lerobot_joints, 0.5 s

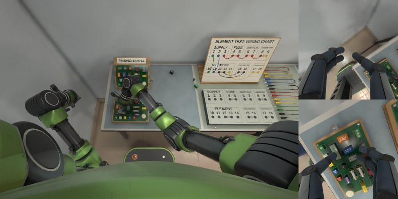R joints -39 19 74 41 -101 59, 430 167 26, 11 23 -97, 93 -36 2, 51, tips 0 -37 145, 12 34 146, -12 28 146. L joints 35 -14 142 26 -100 105, 362 402 202, 14 39 -91, 74 -65 -17, 19, tips 0 19 145, 12 -18 147, -12 -18 147. Torso joints 667. Base. Head 0 65. Camera 93 2 851, 42 0 -91, 0 -100 0
{"right_j1.pos": -38.6, "right_j2.pos": 18.6, "right_j3.pos": 74.1, "right_j4.pos": 40.6, "right_j5.pos": -100.7, "right_j6.pos": 59.0, "right_grip.pos": 40, "right_thumb_x.pos": 0.0, "right_thumb_y.pos": -37.0, "right_thumb_z.pos": 144.8, "right_index_x.pos": 11.5, "right_index_y.pos": 34.1, "right_index_z.pos": 146.5, "right_middle_x.pos": -11.5, "right_middle_y.pos": 27.7, "right_middle_z.pos": 145.7, "left_j1.pos": 34.8, "left_j2.pos": -13.5, "left_j3.pos": 141.8, "left_j4.pos": 25.7, "left_j5.pos": -100.3, "left_j6.pos": 104.6, "left_grip.pos": 15, "left_thumb_x.pos": 0.0, "left_thumb_y.pos": 18.7, "left_thumb_z.pos": 145.5, "left_index_x.pos": 11.5, "left_index_y.pos": -17.7, "left_index_z.pos": 146.7, "left_middle_x.pos": -11.5, "left_middle_y.pos": -17.8, "left_middle_z.pos": 146.6, "t1.pos": 667.4, "forward.pos": 0.0, "left.pos": 0.0, "turn_left.pos": 0.0, "pan.pos": -0.1, "tilt.pos": 65.0}

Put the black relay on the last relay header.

{"right_j1.pos": -29.2, "right_j2.pos": 11.2, "right_j3.pos": 91.4, "right_j4.pos": 33.8, "right_j5.pos": -90.4, "right_j6.pos": 84.3, "right_grip.pos": 40, "right_thumb_x.pos": 0.0, "right_thumb_y.pos": -34.0, "right_thumb_z.pos": 145.8, "right_index_x.pos": 11.5, "right_index_y.pos": 32.7, "right_index_z.pos": 147.1, "right_middle_x.pos": -11.5, "right_middle_y.pos": 32.7, "right_middle_z.pos": 146.7, "left_j1.pos": 34.8, "left_j2.pos": -13.5, "left_j3.pos": 141.7, "left_j4.pos": 25.6, "left_j5.pos": -100.2, "left_j6.pos": 104.6, "left_grip.pos": 15, "left_thumb_x.pos": 0.0, "left_thumb_y.pos": 18.8, "left_thumb_z.pos": 145.4, "left_index_x.pos": 11.5, "left_index_y.pos": -17.4, "left_index_z.pos": 146.6, "left_middle_x.pos": -11.5, "left_middle_y.pos": -17.7, "left_middle_z.pos": 146.7, "t1.pos": 667.5, "forward.pos": 0.0, "left.pos": 0.0, "turn_left.pos": 0.0, "pan.pos": -0.1, "tilt.pos": 65.0}
